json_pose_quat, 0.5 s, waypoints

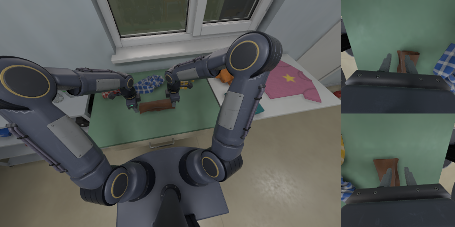R 445 -102 841, 0 0 -100, -100 0 0, 34. L 446 128 842, 0 0 -100, 100 0 0, 36. Base. Head -10 60. Camera 38 -12 1432, 49 -9 -87, -18 -98 0
{"right": {"position": [0.445, -0.102, 0.841], "rotation": [0.001, 0.705, -0.709, 0.001], "gripper": 0.034}, "left": {"position": [0.446, 0.128, 0.842], "rotation": [0.000, 0.708, 0.706, 0.001], "gripper": 0.036}, "base": [0.000, 0.000, 0.000], "head": [-0.178, 1.051]}

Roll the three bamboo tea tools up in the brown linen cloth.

{"right": {"position": [0.444, -0.103, 0.796], "rotation": [-0.018, 0.705, -0.708, 0.021], "gripper": 0.030}, "left": {"position": [0.444, 0.113, 0.797], "rotation": [0.022, 0.709, 0.705, 0.020], "gripper": 0.032}}
